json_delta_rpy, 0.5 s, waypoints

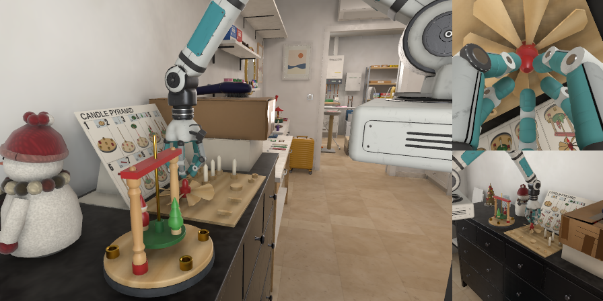R 611 41 1058, 0 0 -100, 98 21 0, 31, tips 0 -25 146, 21 -7 146, 13 18 146, -13 19 146, -22 -7 146. Base. Camera 113 638 1291, 50 -84 -22, -86 -52 0

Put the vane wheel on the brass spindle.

{"arm": {"position": {"x": 0.7, "y": -0.5, "z": -34.7}, "grip": 0.20, "thumb": {"thumb_x": 0.0, "thumb_y": 0.5, "thumb_z": 0.1}, "index": {"index_x": 1.3, "index_y": -0.1, "index_z": 0.4}, "middle": {"middle_x": 0.5, "middle_y": 1.0, "middle_z": 0.4}, "ring": {"ring_x": -0.9, "ring_y": 1.0, "ring_z": 0.2}, "little": {"little_x": -1.4, "little_y": -0.1, "little_z": 0.4}}, "base": {"forward": 0.1, "left": 0.0, "turn_left": 0.0}}
